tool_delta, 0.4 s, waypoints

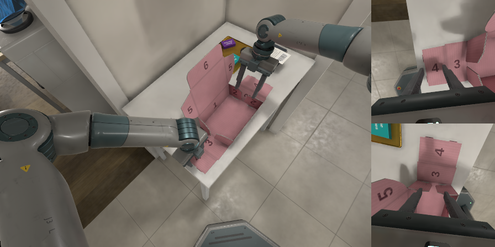R 192 651 498, -15 97 -17, 76 1 -65, 72. L -34 712 232, 6 100 6, 65 -9 76, 61. Base. Camera 1539, -9 88 47, 99 10 0

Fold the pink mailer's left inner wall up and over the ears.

R501500508499500500501 L500507516 B500500500
